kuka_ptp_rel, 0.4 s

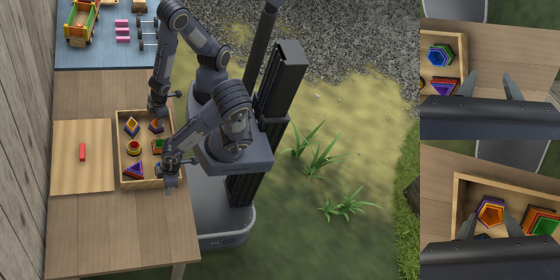R joints -41 50 -22 133 -9 8 16, 295 -93 58, 0 0 -100, -30 95 0, 52. L joints 3 17 -14 134 -35 28 15, 300 281 132, 0 0 -100, 0 100 0, 50. Torso joints 519. Base. Camera 482 1043 1439, -23 -58 -79, -97 19 14

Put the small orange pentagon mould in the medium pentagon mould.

R: PTP_REL {A1 -0.10, A2 -2.48, A3 0.27, A4 -1.54, A5 -1.19, A6 4.03, A7 -1.50}
R: GRIP(45.9)
L: PTP_REL {A1 4.00, A2 -1.01, A3 0.09, A4 -1.34, A5 1.38, A6 0.70, A7 -5.58}
